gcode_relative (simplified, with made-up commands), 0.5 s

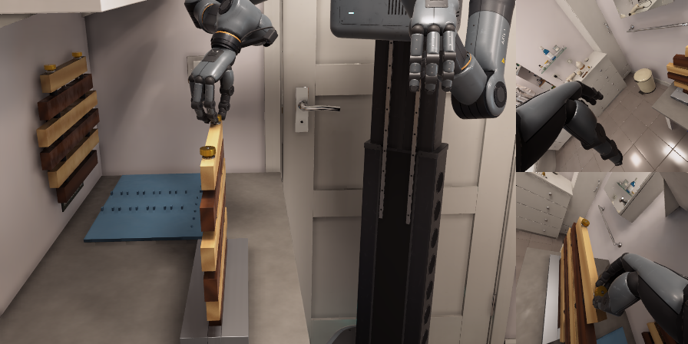R 509 -203 353, 0 1 -100, 100 -6 0, 18, tips 16 30 123, 25 62 125, 6 65 125, -13 40 64. L 509 216 464, 0 0 -100, -94 -33 0, 96, tips 17 13 122, 29 -106 123, 6 -107 125, -18 -107 121. Camera 1424 490 627, -79 -51 -33, -54 84 -2

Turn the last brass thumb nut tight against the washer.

T1 G91 G1 X0.4 Y1.1 Z-1.1 A-0.3 B0.2 C-50.2 S2.5
T1 M100 (middle) 0.0 -1.2 -0.8
T1 M100 (ring) -0.1 0.1 -5.0
T2 G91 G1 X0.0 Y0.3 Z0.0
